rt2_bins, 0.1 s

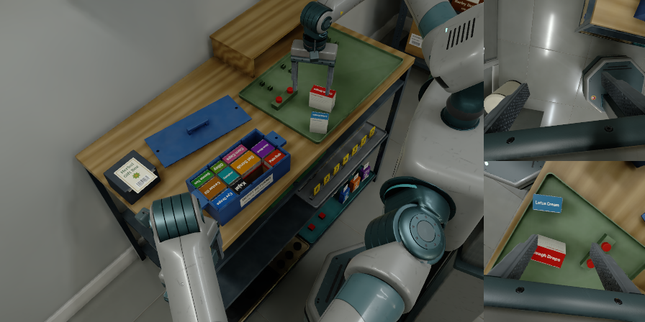R 460 -301 125, 0 0 -100, 98 20 0, 93. L 391 449 272, 0 0 -100, 9 -100 0, 128. Base. Camera 116 669 1087, 34 -51 -79, -88 -47 -8

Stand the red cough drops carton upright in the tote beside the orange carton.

0 125 120 121 129 128 122 70 128 128 128 128 128 128 0 128 128 128
